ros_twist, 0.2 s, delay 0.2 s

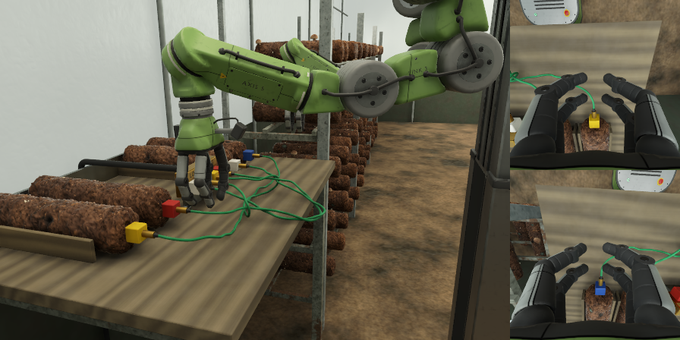R 449 -369 149, -3 -1 -100, -7 100 0, 22, tips 19 -19 147, 18 19 147, -18 19 146, -18 -19 147. L 448 345 148, -6 0 -100, 6 100 -1, 23, tips 18 19 146, 18 -19 146, -18 -19 146, -18 19 147. Base. Camera 126 979 400, 32 -91 -28, -94 -33 -3

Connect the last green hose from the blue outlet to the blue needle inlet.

right_twist: {linear: {x: -0.009, y: -0.002, z: 0.002}, angular: {x: 0.00, y: 0.00, z: 0.00}}
right_gripper: {position: 0.022}
right_thumb: {thumb_x: 0.000, thumb_y: 0.000, thumb_z: 0.000}
right_index: {index_x: 0.000, index_y: 0.000, index_z: 0.000}
right_middle: {middle_x: 0.000, middle_y: 0.000, middle_z: 0.000}
right_ring: {ring_x: 0.000, ring_y: 0.000, ring_z: 0.000}
left_twist: {linear: {x: -0.009, y: 0.026, z: 0.002}, angular: {x: 0.00, y: 0.00, z: 0.00}}
left_gripper: {position: 0.022}
left_thumb: {thumb_x: 0.000, thumb_y: 0.000, thumb_z: 0.000}
left_index: {index_x: 0.000, index_y: 0.000, index_z: 0.000}
left_middle: {middle_x: 0.000, middle_y: 0.000, middle_z: 0.000}
left_ring: {ring_x: 0.000, ring_y: 0.000, ring_z: 0.000}
cmd_vel: {linear: {x: 0.000, y: 0.000}, angular: {z: 0.00}}
